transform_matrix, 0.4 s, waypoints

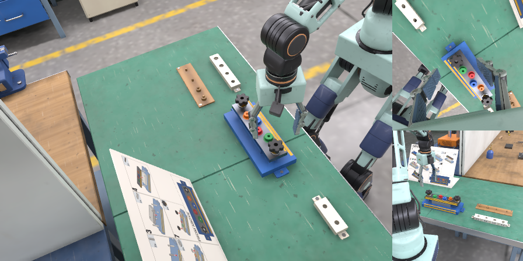R 528 47 162, 1 0 -100, 82 -58 1, 90. Camera 927 397 841, -28 -56 -78, -79 59 -13
matrix: 0.578 0.816 0.006 0.528 0.816 -0.578 -0.002 0.047 0.002 0.007 -1.000 0.162; gripper: 0.090

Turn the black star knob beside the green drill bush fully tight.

matrix: 0.578 0.816 0.002 0.542 0.816 -0.578 -0.003 0.045 -0.001 0.004 -1.000 0.211
